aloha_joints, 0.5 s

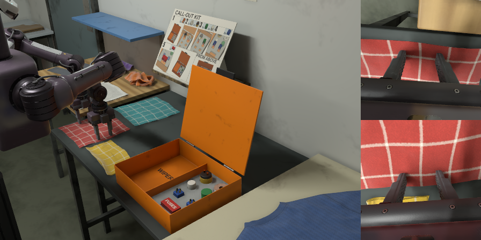R joints 94 -11 -116 74 -65 10 -88, 435 109 796, 0 0 -100, 100 -9 0, 50. L joints 101 57 -125 101 -64 1 37, 455 315 796, 0 0 -100, 100 -9 0, 51. Torso joints 684. Base. Camera -310 -1326 1646, 57 69 -45, 75 -66 -6
[1.765, 0.995, -2.179, 1.766, -1.116, 0.013, 0.651, 0.46, 1.638, -0.200, -2.026, 1.291, -1.136, 0.182, -1.530, 0.45, 0.684, 0.000, 0.000, 0.000]

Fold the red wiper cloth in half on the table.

[1.757, 0.991, -2.179, 1.758, -1.109, 0.012, 0.649, 0.46, 1.632, -0.205, -2.030, 1.283, -1.133, 0.181, -1.530, 0.45, 0.684, 0.000, 0.000, 0.000]
